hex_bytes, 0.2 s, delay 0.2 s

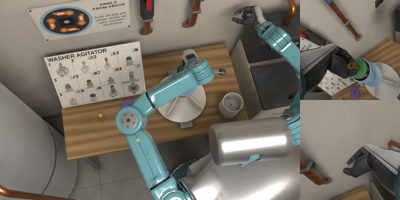R 356 1149 752, -75 57 33, 40 0 92, 7, tips 15 31 124, 15 62 126, 7 44 74. L 154 1168 530, 0 100 -1, 28 -1 -96, 23, tips 15 -27 124, 24 -65 125, 6 -65 125. Base. Camera 1541, 0 95 32, 100 0 0

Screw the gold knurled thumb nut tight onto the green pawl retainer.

800800800800800800ED98008008008008008008008008008047F6841800800800EA1800800800800800800800800800800800800
